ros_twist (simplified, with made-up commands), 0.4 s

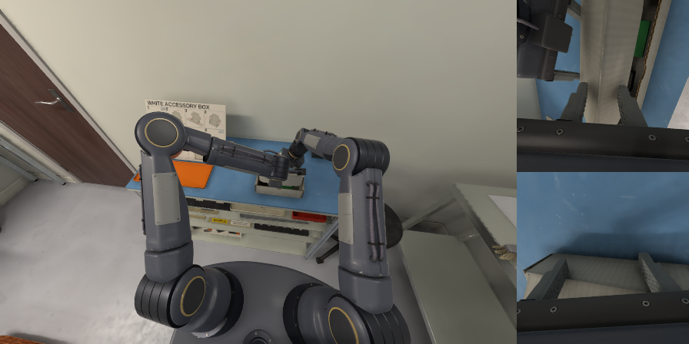R 614 -28 46, 1 34 -94, 0 -94 -34, 90. L 517 1 119, 55 0 -84, -84 0 -55, 38. Base. Head 8 50. Camera 49 11 703, 63 9 -77, 14 -99 0

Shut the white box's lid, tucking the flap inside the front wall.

right_twist: {linear: {x: 0.005, y: -0.001, z: 0.002}, angular: {x: 0.00, y: 0.00, z: 0.00}}
right_gripper: {position: 0.090}
left_twist: {linear: {x: -0.008, y: 0.000, z: -0.052}, angular: {x: -0.01, y: 0.22, z: 0.00}}
left_gripper: {position: 0.038}
cmd_vel: {linear: {x: 0.000, y: 0.000}, angular: {z: 0.000}}
head: {pan: 0.00, tilt: 0.00}
